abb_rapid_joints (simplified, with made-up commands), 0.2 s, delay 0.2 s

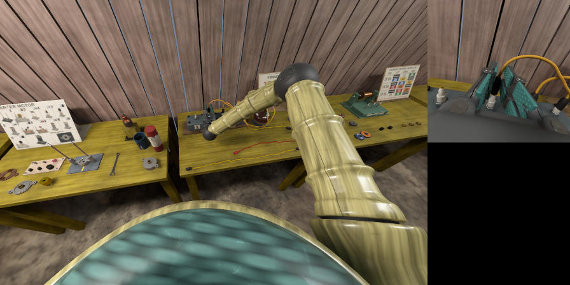R joints 102 -3 38 90 0 76 144, 905 169 958, 98 20 0, 20 -98 0, 16. Torso joints 704. Base. Camera 126 12 1548, 63 10 -77, 16 -99 0
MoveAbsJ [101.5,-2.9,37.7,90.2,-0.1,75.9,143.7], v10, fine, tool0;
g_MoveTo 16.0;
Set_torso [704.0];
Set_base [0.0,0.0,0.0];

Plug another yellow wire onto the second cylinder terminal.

MoveAbsJ [99.3,-3.3,37.0,88.5,-1.2,76.2,144.1], v60, fine, tool0;
g_MoveTo 0.2;
